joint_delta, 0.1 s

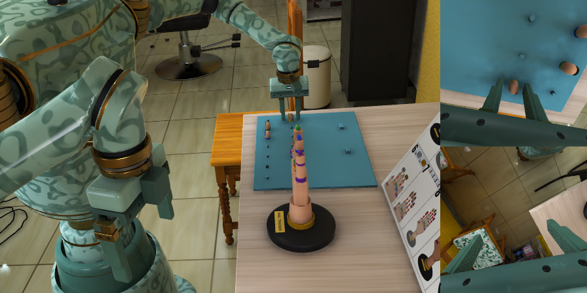R joints 93 69 -64 111 149 -141 97, 440 -363 1045, 0 0 -100, 0 100 0, 110. L joints 77 77 -96 94 -118 72 -76, 422 487 773, 2 0 -100, -96 -27 -2, 33. Torso joints 280. Base. Camera 741 -744 1463, -36 77 -52, 93 36 -11

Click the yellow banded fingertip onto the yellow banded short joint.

L499503501503500494503467 B500500500
